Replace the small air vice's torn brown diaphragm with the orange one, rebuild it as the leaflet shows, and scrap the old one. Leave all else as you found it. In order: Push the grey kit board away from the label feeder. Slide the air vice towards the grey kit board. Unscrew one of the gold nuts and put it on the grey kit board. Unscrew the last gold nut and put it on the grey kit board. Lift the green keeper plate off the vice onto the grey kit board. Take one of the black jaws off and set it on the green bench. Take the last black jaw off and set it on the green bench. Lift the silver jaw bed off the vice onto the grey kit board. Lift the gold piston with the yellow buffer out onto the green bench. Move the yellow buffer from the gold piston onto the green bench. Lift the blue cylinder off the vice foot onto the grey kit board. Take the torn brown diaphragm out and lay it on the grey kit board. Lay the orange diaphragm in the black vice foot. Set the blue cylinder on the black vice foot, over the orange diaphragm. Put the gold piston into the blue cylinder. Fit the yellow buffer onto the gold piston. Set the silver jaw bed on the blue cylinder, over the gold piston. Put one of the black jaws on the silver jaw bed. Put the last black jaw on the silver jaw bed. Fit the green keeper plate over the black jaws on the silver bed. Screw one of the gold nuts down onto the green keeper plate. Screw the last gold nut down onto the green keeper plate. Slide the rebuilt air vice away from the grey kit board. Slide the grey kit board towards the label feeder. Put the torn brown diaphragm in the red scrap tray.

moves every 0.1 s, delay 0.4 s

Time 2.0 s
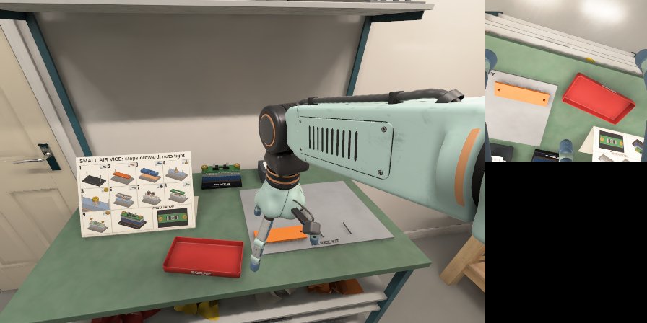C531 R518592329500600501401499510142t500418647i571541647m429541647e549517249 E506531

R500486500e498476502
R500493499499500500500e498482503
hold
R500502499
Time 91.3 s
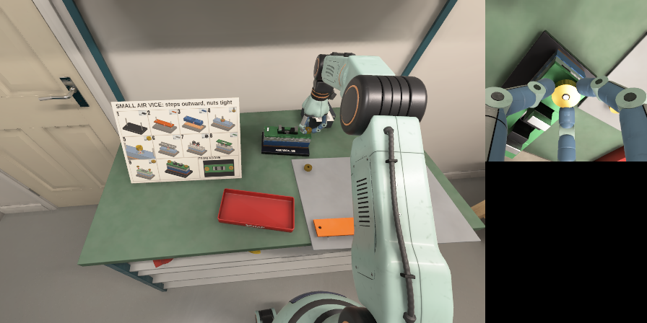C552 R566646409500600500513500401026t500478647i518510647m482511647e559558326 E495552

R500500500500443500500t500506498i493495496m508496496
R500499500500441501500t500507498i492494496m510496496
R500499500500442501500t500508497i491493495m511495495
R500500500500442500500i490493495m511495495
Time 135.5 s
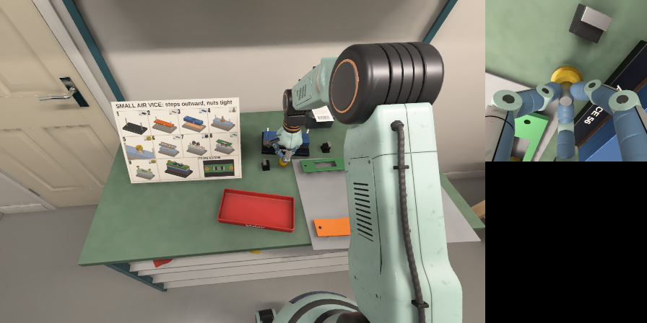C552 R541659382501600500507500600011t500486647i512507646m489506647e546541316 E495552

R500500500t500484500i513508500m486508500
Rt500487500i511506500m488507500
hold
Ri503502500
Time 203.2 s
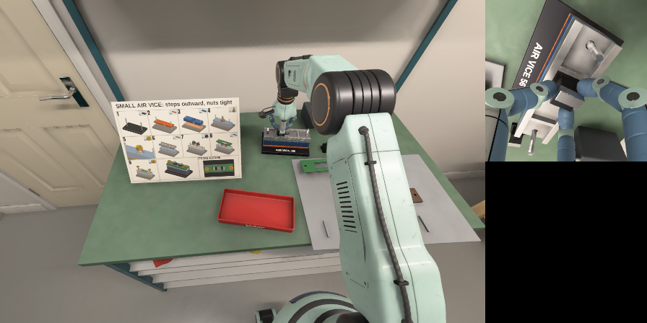C552 R539648411504600508510492599025t500481646i519511646m482511646e545555325 E495552

hold
hold
R500500500
R500501500
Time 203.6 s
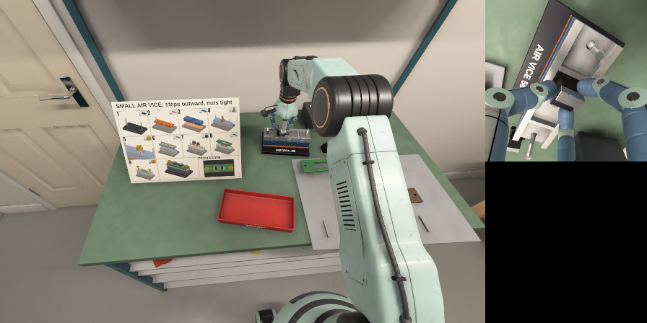C552 R539649411501600505510495599025t500481646i519511646m482511646e546558326 E495552

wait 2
Rt500502500i494498498m506498498
Rt500499500i499500500m500499500
Rt500498500i502501500m498501500
Rt500496500i503502500m497502500
Rt500493500i505503500m495504500
Rt500493500i505503500
Ri502502500m497502500
Rt500498501m499500500
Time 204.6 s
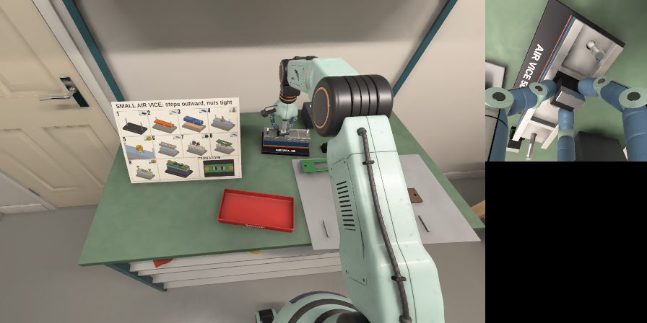C552 R539649411501600505510495599028t500480646i520511646m480511647e546558326 E495552

R500495500t500499501
R500487500
R501477500
R504468499
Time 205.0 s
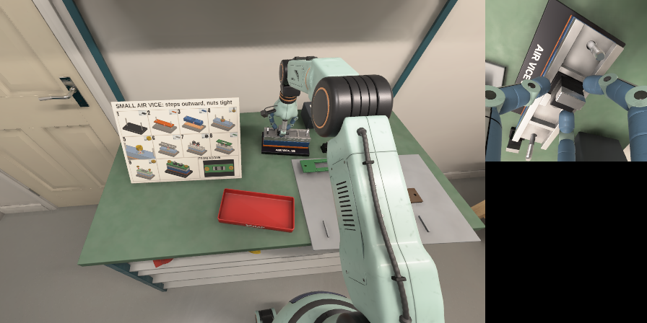C552 R539649411501600505510495599040t500473646i525514646m476515647e546558326 E495552

R515468499499498500500
R530475497499497500500
R541487495499496500500
R546497493498495500500
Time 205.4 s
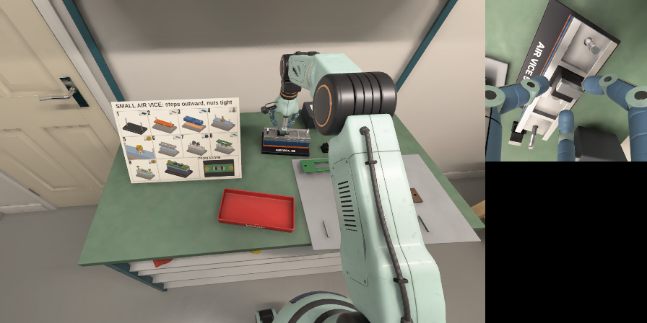C552 R540643411501600505510495599041t500472647i525515646m475514647e546555325 E495552

R547505493498495500500
R547511494499495500500
R546516494499495500500
R545521494498495500500
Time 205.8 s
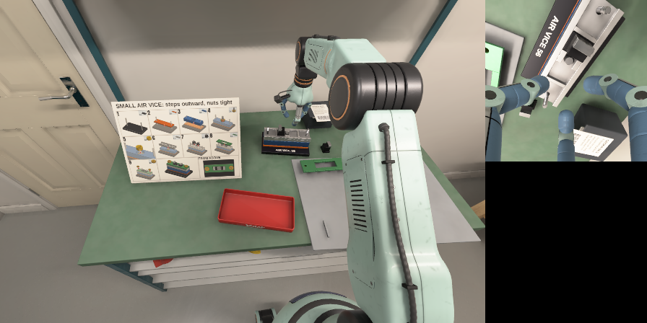C552 R551633409500600504506496600041t500472647i525515646m476514647e552550323 E495552

R540526495499496500500
R534530496499496500500
R525530496
R513525498500499499500
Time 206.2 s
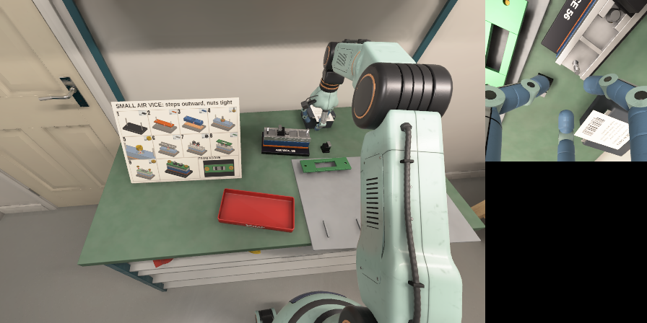C552 R572637406500600502498498600041t500472647i525515646m476514647e562551323 E495552

R505515499
R501507500
hold
hold
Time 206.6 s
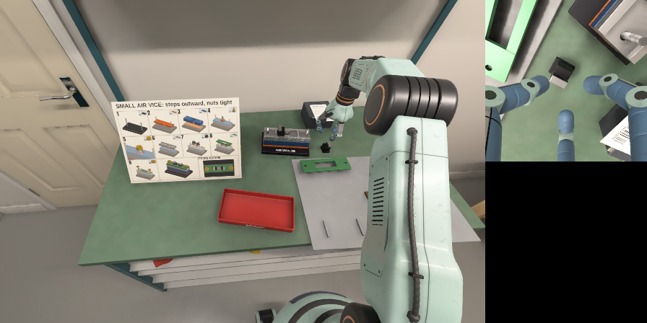C552 R587649404499600500492500600041t500472647i525515646m476514647e570558325 E495552

hold
hold
R500507500
R500514500
R500520500
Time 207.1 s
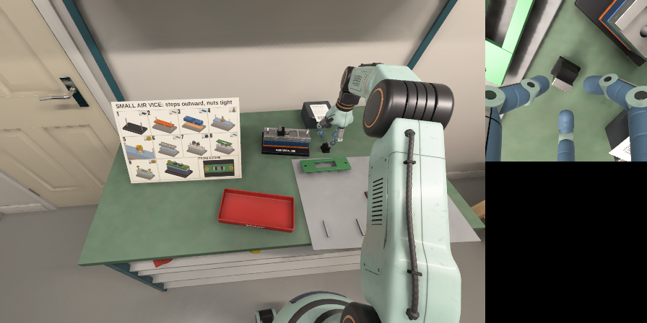C552 R589653404500600500492500600041t500472647i525515646m476514647e570560326 E495552

R499522500
R499519499
R500513500t500505500i496497501m504497500
R501508500i492495501
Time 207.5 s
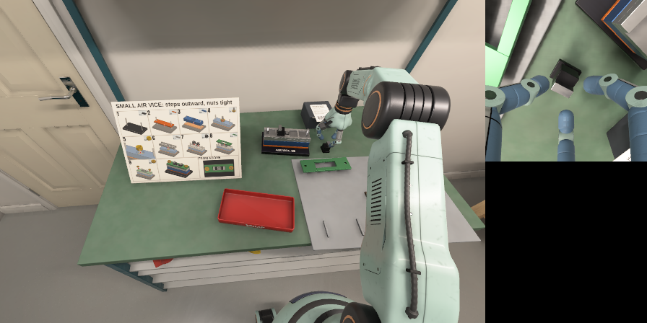C552 R589657404500600500492500600041t500472647i525515646m476514647e571561326 E495552

Rt500505500i496497500m504497500
R500500500t500505500i495497500m505498500
Rt500502499i497498498m503499499
Rt500504498i492496497m507497497
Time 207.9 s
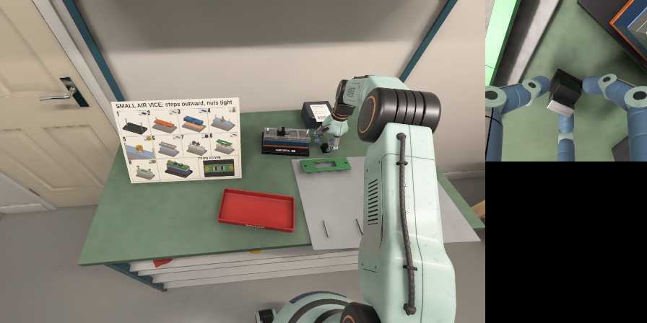C552 R588665404500600500492500600037t500474647i523513647m477513647e571565328 E495552

Rt500507496i489494494m511494494
Rt500504498i492496497m507496497
Ri493497497
hold
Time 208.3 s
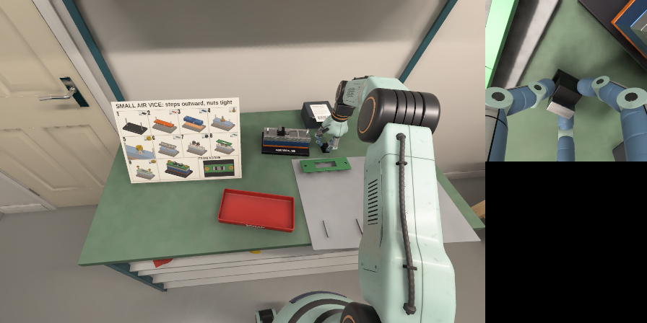C552 R589665404500600500492500600028t500478646i519511647m480511647e571566328 E495552

hold
hold
R500498500
hold
R500499500
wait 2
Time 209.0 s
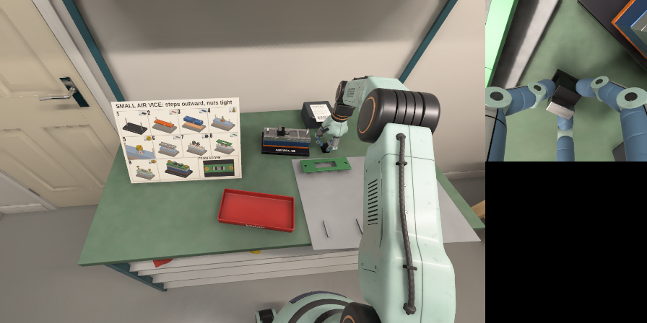C552 R589665404500600500492500600027t500479646i518510646m480510646e571566328 E495552

R500494500
R500487500
R499475500
R497465500500501501500
R491457501501501501500t500505498i491496496m509496496
R485456502502502501500t500506498i490496496m510496496
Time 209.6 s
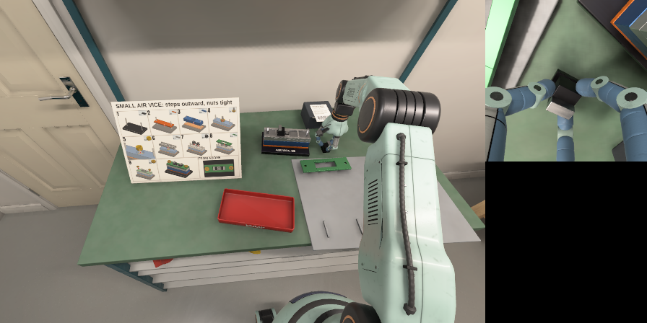C552 R589664404500600500492500600027t500479646i518510646m480510646e571565328 E495552

R476459503502503502500i490495495m510496495
R469467504503504503500
R462478505504504504500
R457486506505505504500i490496496
